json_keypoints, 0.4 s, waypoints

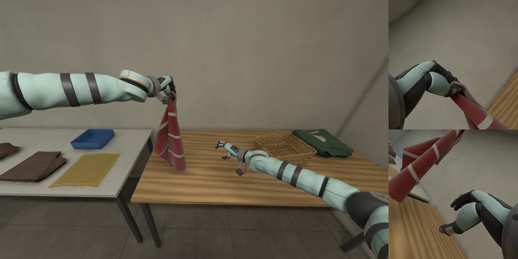R 624 -139 272, 50 41 -76, 59 48 65, 50, tips 13 8 105, 17 70 106, 3 71 105. L 631 85 582, 63 -23 -74, -70 26 -67, 0, tips 12 -32 104, 18 -39 105, 4 -40 106. Base. Head 0 30. Camera 95 0 734, 86 0 -52, 0 -100 0
{"right": {"points": [564.0, -188.4, 363.8, 603.4, -156.3, 249.7, 644.7, -122.6, 294.7], "thumb": [12.5, 8.1, 104.7], "index": [17.4, 70.3, 105.5], "middle": [3.4, 70.8, 105.4]}, "left": {"points": [556.3, 113.1, 671.0, 624.4, 88.0, 574.9, 638.4, 82.7, 588.3], "thumb": [11.8, -32.4, 104.4], "index": [18.3, -39.5, 104.6], "middle": [3.5, -40.4, 105.7]}, "base": [0.0, 0.0, 0.000], "head": [-0.001, 0.523]}

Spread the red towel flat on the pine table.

{"right": {"points": [529.4, -224.7, 382.7, 573.6, -177.6, 275.7, 606.4, -143.4, 327.2], "thumb": [12.5, 8.3, 104.7], "middle": [3.3, 71.0, 105.4]}, "left": {"points": [556.1, 112.8, 671.2, 624.2, 87.7, 575.1, 638.2, 82.5, 588.4], "thumb": [17.6, -67.9, 83.4], "index": [13.7, -15.7, 90.0], "middle": [4.2, -27.0, 97.2]}, "base": [-0.1, 0.2, 0.000], "head": [-0.001, 0.525]}
